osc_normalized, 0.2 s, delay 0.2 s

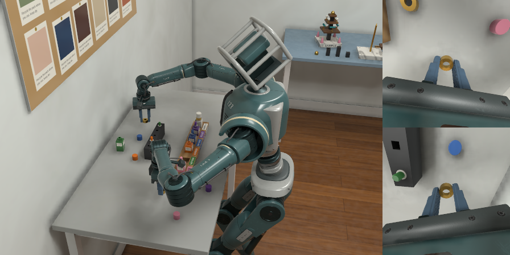R 591 -259 76, 0 0 -100, 95 32 0, 27. L 365 222 56, -1 0 -100, 0 100 0, 26. Base. Camera -51 1496 1208, 19 -82 -54, -98 -22 0

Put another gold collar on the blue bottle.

[-0.320, 0.091, 0.078, 0.001, -0.002, 0.657, 0.99, -0.055, -0.275, 0.126, -0.001, -0.004, 0.407, 1.00, 0.000, 0.000, 0.000]
